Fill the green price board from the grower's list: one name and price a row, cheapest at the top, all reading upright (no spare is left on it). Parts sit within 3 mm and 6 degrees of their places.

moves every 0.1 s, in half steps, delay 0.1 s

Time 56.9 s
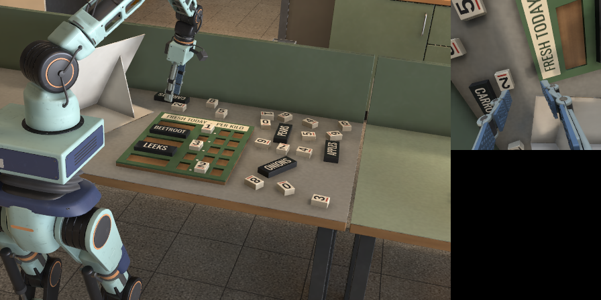C527 R467691736484598509470504405058e456580657

R492508600
R493514585504502498500
R495522559
R499528532
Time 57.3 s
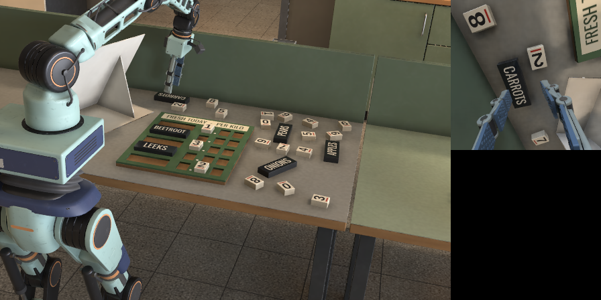C527 R466693758485598511468505405058e451596671

R500522513
hold
hold
hold
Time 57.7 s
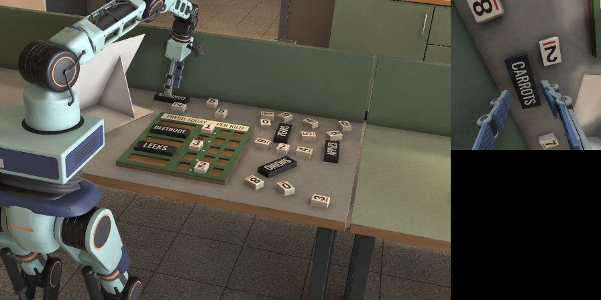C527 R465697762485598511468506405058e449602674

hold
R503512502
R505524504
R503528502
